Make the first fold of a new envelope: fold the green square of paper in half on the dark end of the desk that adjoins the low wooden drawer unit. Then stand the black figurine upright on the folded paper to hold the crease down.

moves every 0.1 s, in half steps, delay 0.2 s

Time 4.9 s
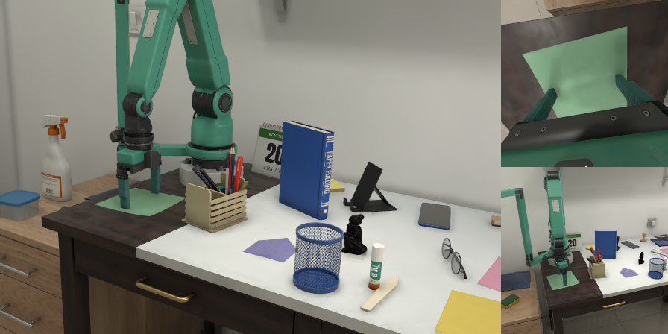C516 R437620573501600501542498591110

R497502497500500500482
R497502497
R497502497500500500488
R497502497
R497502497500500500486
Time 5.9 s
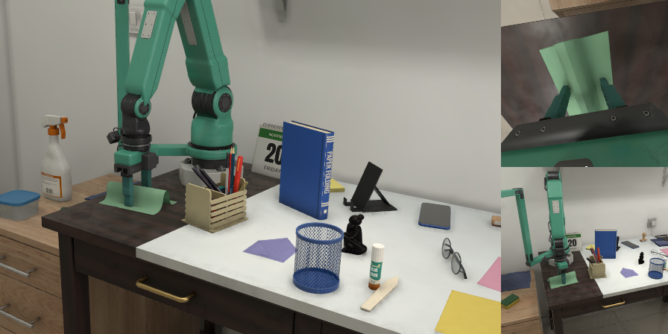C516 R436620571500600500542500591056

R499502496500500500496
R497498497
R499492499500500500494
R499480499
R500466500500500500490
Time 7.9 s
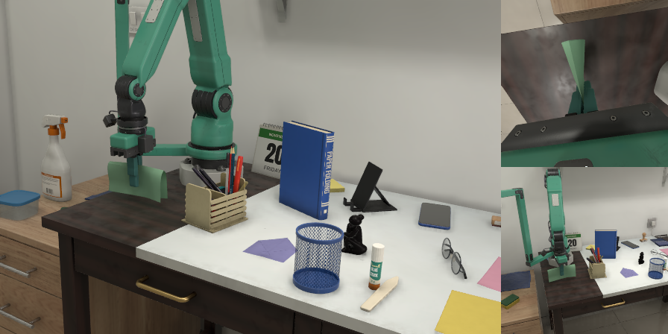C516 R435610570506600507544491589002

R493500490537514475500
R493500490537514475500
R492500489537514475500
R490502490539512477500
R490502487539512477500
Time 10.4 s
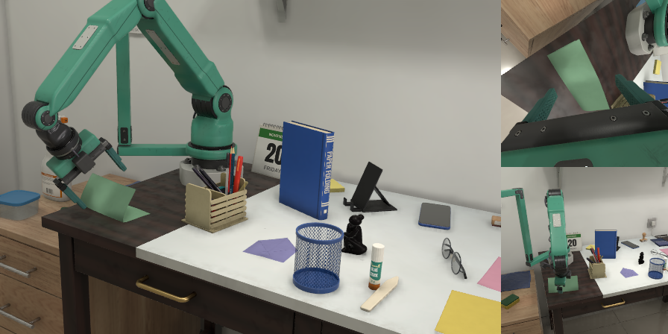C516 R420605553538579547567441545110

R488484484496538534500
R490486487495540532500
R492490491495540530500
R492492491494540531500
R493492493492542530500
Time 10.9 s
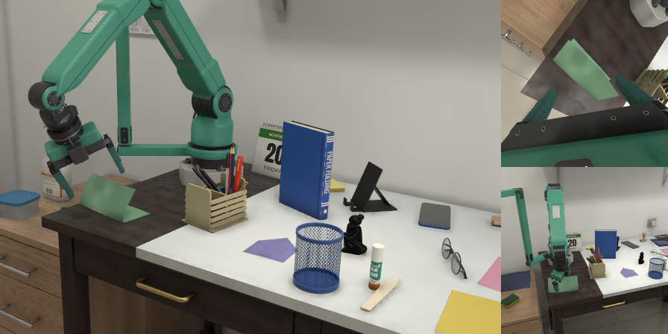C516 R418602549529588536588460526110

R493492493492542530500
R494494494492544527500
R494494494491544525500
R494496494491544525500
R494494494490544524500
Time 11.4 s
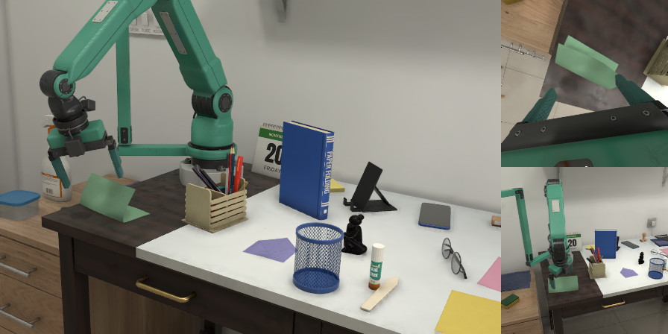C516 R417601548520595525598479501110

R496496496488544522500
R496496496487544521500
R497496497487544521500
R496496496485546520500
R499496496486546517500
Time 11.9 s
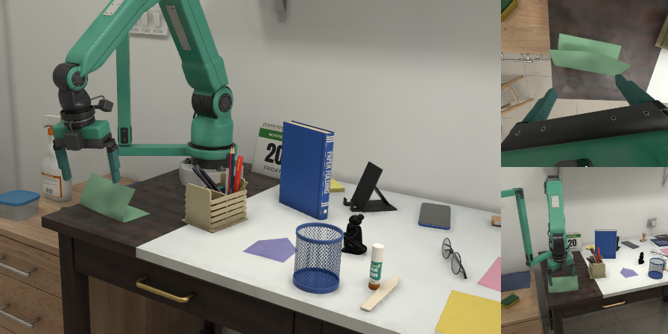C516 R416600547510599513596494472110

R499496496486546517500
R499496496484542515500
R497496497484538512500
R499498499489528508500
R499498499
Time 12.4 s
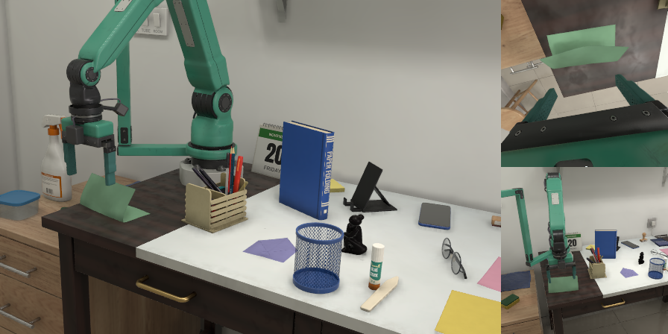C516 R416599546501600501583500445110

hold
hold
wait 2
R507512507496500504500
R512524516489500508500
R518534522484500512500
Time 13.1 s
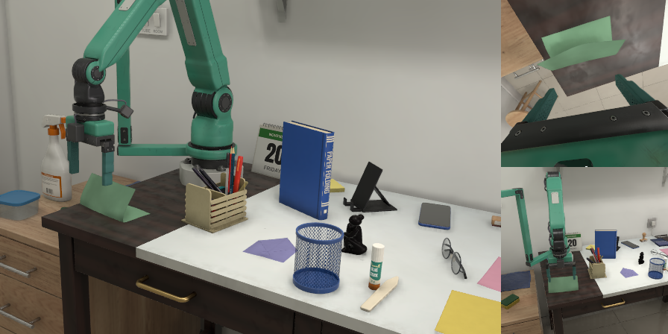C516 R415599546498600497578500437110

R519538523483500514500
R518544522486500511500
R518548519
R514552514496500504500
R510556510
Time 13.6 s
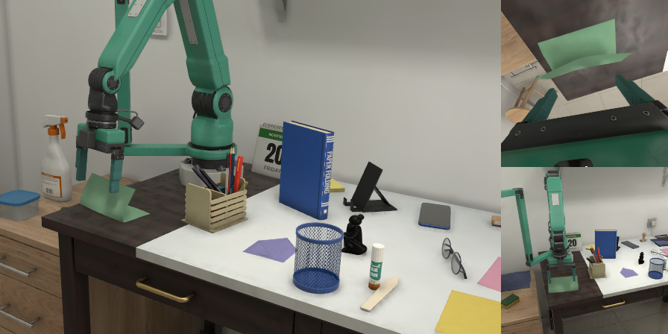C516 R418605550491599489578500437110

R506556506
R501554501
R500546500
R499536499
R499524499
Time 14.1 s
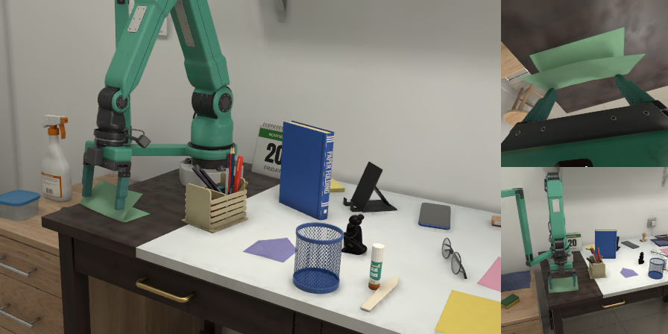C516 R420615551489599487578500437110

hold
hold
hold
hold
R497474494496500504500
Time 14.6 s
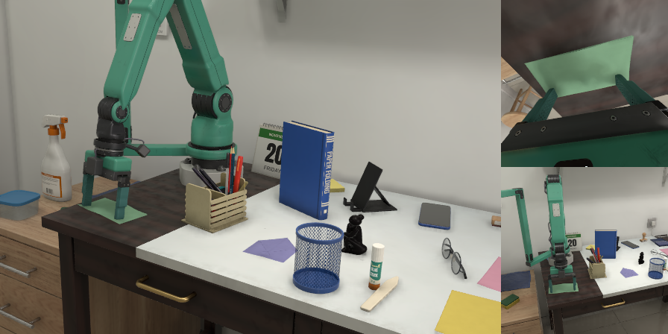C516 R420620551489599487578500437110

R496444490491500505500
R502408476487500510497
R515390464486500508500
R541394444484502504500
R568408429484504498497
R591428418486506494500
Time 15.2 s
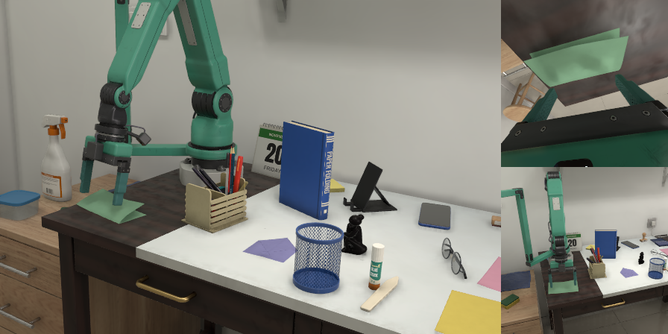C516 R420609549486597481578499437107

R605444413486508491497
R614454410487508490500
R616458408488510487497
R621460409489510486500
R623460412490512484496
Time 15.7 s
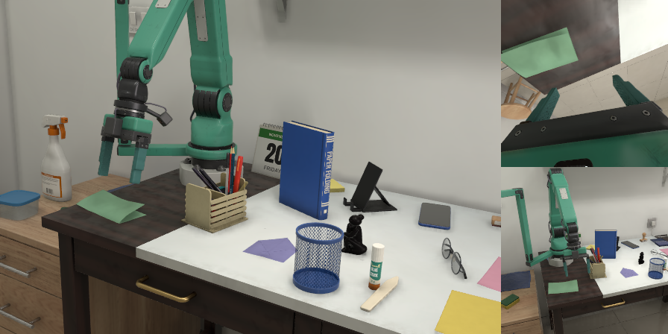C516 R435594534487595473575491434101

R629464418492512483500
R633466425492514483497
R639472434493516481500
R643476441495516480497
R647482451496518479500
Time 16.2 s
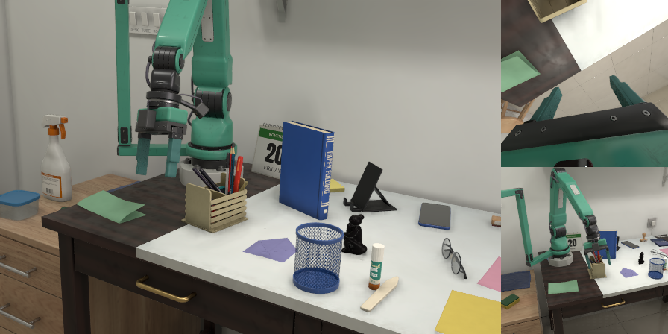C516 R458587517494594467568480430091

R651486461498518480496
R655494474499516479500
R656500486500516480497
R657504499502514479500
R657510510503514480497
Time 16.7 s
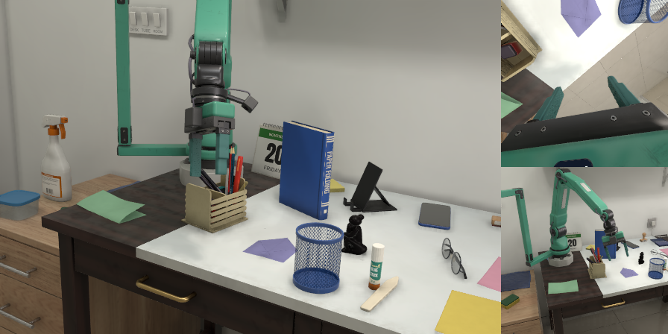C516 R485583508503594465556470423084

R657514516505514482500
R655516520506514480497
R654520524507514482500
R654522524507516482497
R649530526509516483500
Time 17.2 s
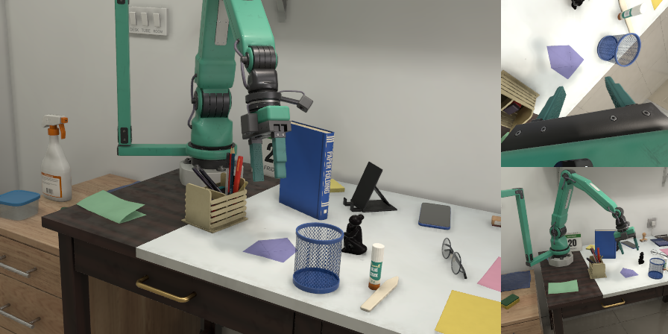C516 R514584509512593466544465417075

R642534524510518485500
R625538521510516487500
R603538518509514489500
R568528513
R538516508
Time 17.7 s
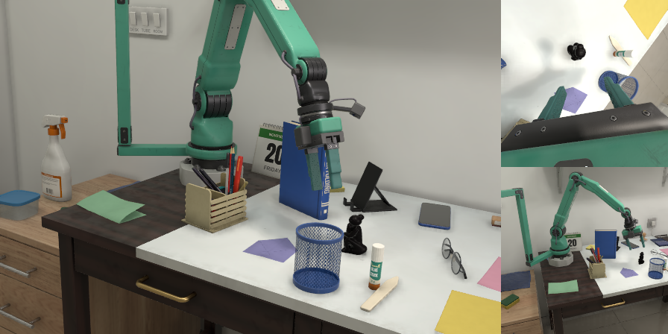C516 R544590514518594471530467411072

R517506503501502499500
hold
hold
hold
R510518496500500500491
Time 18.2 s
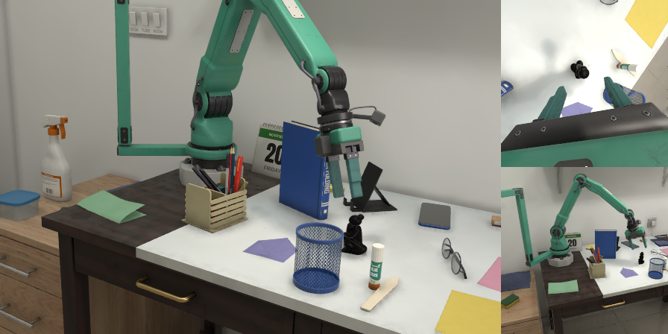C516 R551593515520594472526468409072

R519536490500498500484
R526554486
R524560482500498500497
R520556483
R514546486
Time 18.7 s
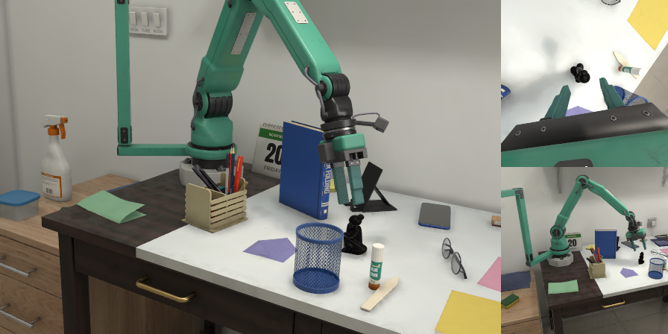C516 R553597514520594473527468409056

R509530492
R504516496
hold
R501502499500498500468
hold
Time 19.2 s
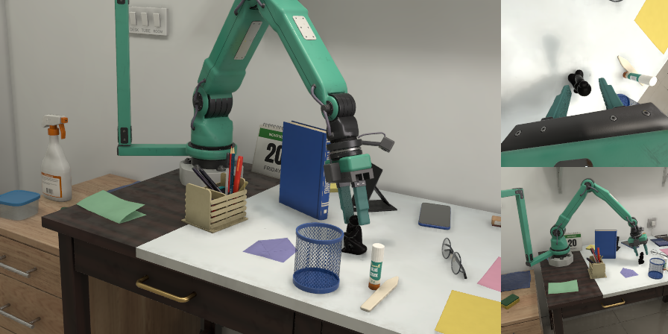C516 R556606511520594473527468409052

R500500500
R500500500500500500500
R499498501
R500484500
R500464500
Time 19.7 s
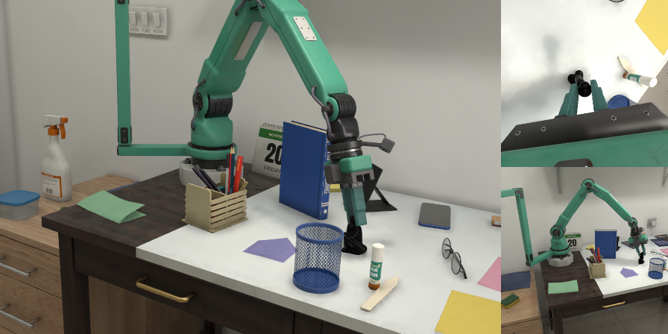C516 R556606511520594473528468410023

R500442500
R500430500
R500444500
R500464500
R500486500
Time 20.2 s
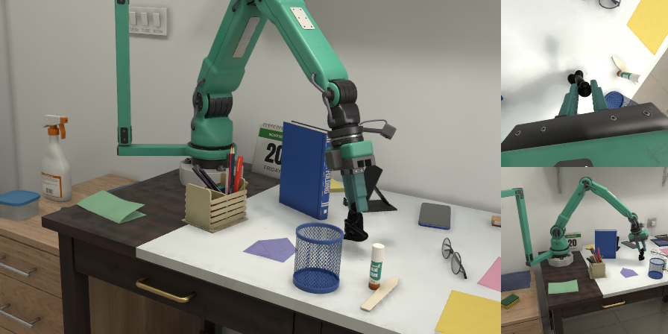C516 R556597511520594473528468410023

hold
hold
hold
R476496498500504500500
R452492496500510500500
R424486493500514500500
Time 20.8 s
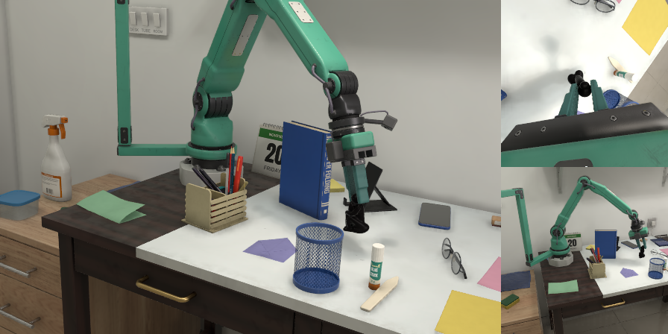C516 R555594511520594473527468409023

R407482492500518500500
R388478491500522500500
R376476489500526500500
R363474487500528500500
R355472487500532500500
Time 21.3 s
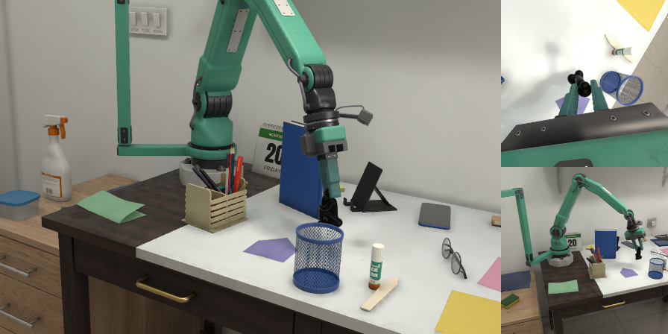C516 R540591510517594470518468407023

R349472490500532500500
R346472490500534500500
R345474494500536500500
R343474498500536500500
R341476508500538500500
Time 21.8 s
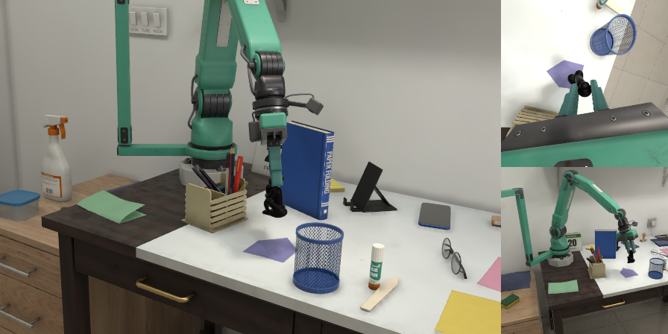C516 R512586508511594467498467406023

R343478518501538501500
R344484531501538501500
R346486542501538501500
R350490555500538500500
R354494565500538500500
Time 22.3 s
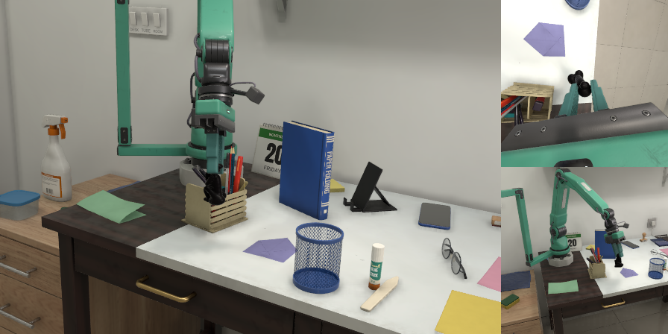C516 R483582510502594466474468409023

R361498578500538500500
R367502586500540500500
R374506596500540500500
R378508604500542500500
R380510609500544500500
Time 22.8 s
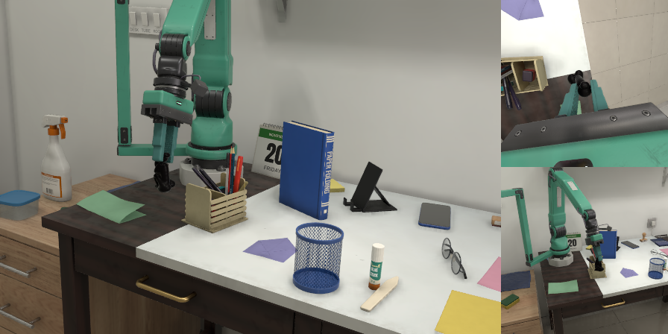C516 R456581524493594466451467419023

R383512612500546500500
R387518611501546501500
R393530605501544501500
R410550589501538501500
R429570571501530501500
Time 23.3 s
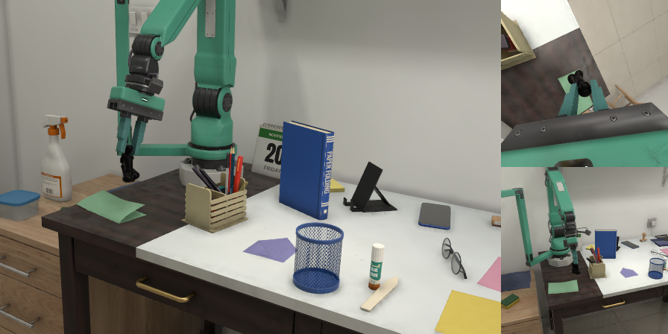C516 R435583544484594470430467437023

R454582547500520500500
R470586529500512500500
R483578517
R490566510
R496550507500502500500
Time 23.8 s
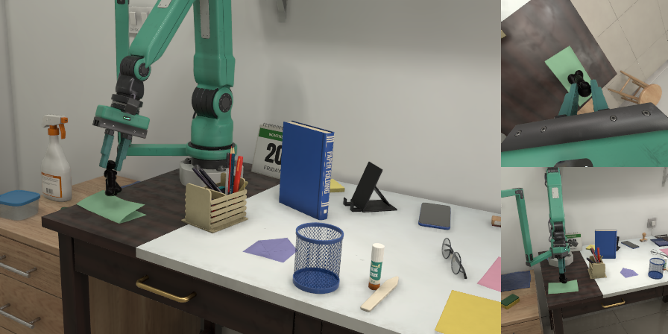C516 R424597555479594473420467449023

R497536503
hold
hold
R500504500
hold
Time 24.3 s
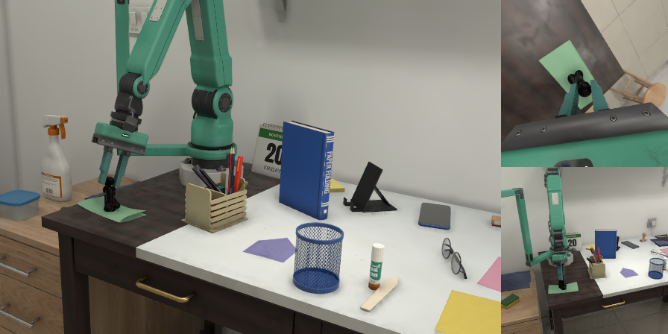C516 R423606556478594473420467450023

hold
R500500500500500500527
hold
hold
hold
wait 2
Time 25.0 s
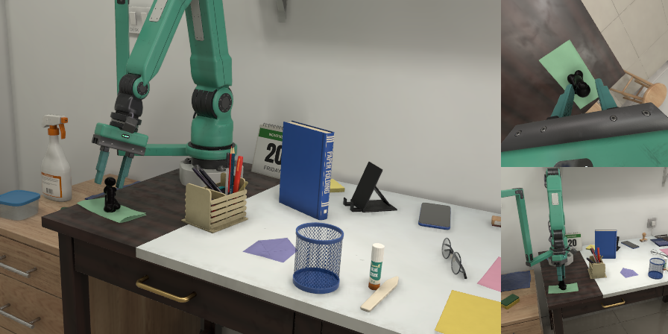C516 R423606556478594473420467450050

R500496500500500500506
R500476500
R500450500500500500509
R500420500
R500400500500500500505
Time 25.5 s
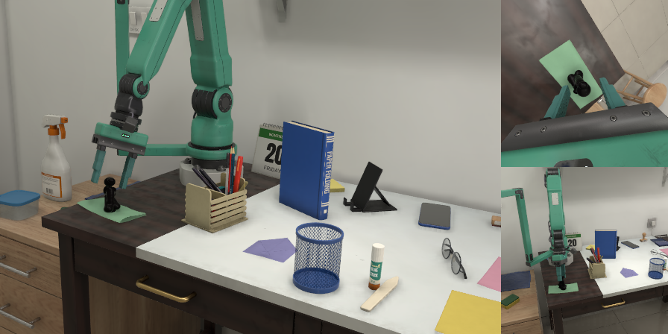C516 R423605556478594473420467450056

R500400500
R500416500
R500444500
hold
hold
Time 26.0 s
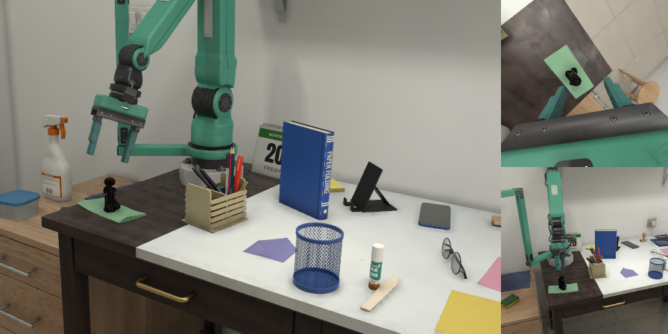C516 R423588556478594473420467451070

hold
hold
hold
hold
hold
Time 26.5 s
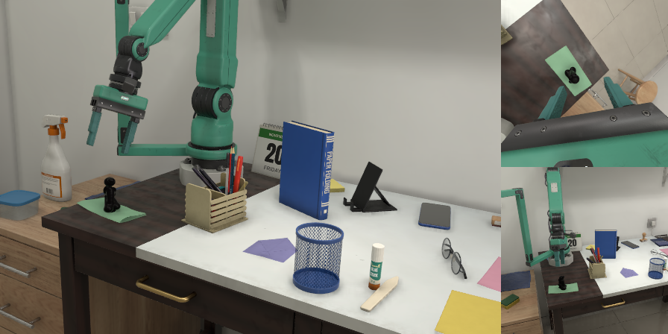C516 R423585556478594473420467450070

hold
hold
hold
hold
hold
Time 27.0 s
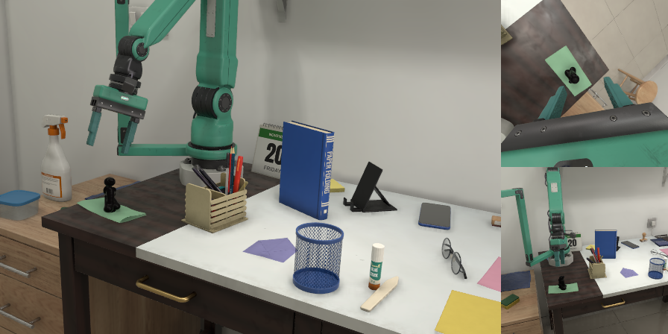C516 R423585556478594473420467450070

done
